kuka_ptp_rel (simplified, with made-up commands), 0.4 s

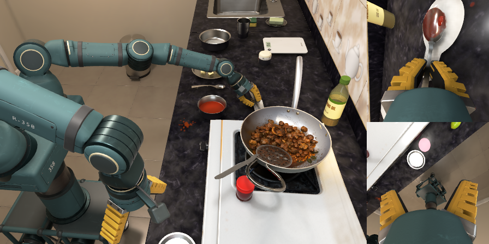R joints 5 24 -11 87 -17 66 22, 555 -366 329, 0 0 -100, -50 -87 0, 87. L joints 28 89 44 24 -41 31 -107, 848 339 43, 68 -17 -71, -73 -15 -66, 5. Torso joints 165. Camera 709 -640 836, -13 72 -68, 99 12 -6

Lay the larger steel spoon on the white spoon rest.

L: PTP_REL {A1 -0.03, A2 0.05, A3 -0.01, A4 -0.09, A5 0.00, A6 0.03, A7 -0.02}
L: GRIP(16.1)
